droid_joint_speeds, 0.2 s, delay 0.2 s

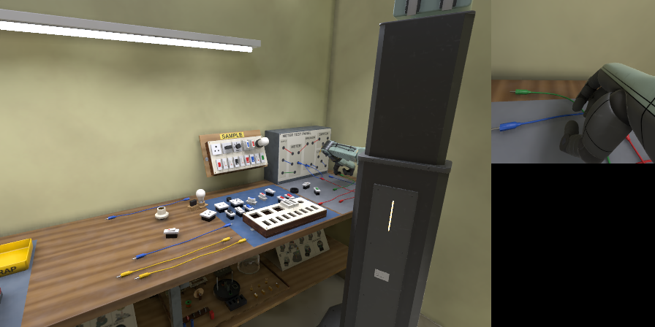R joints -61 12 76 -47 -84 120, 479 376 54, 36 21 -91, 66 -74 8, 8, tips 22 37 129, 24 76 131, 8 52 90, -14 48 80. Torso joints 766. Base. Camera -1118 -121 551, 76 59 -26, 62 -79 0

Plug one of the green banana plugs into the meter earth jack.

[0.56, 0.20, -0.25, 0.52, 0.89, -1.04, 0.93, 0.000, 0.000, 0.000, 0.000, 0.000, 0.000, 0.000, 0.000, 0.000, 0.000, 0.000, 0.000, 0.000, 0.000, 0.000, 0.00]
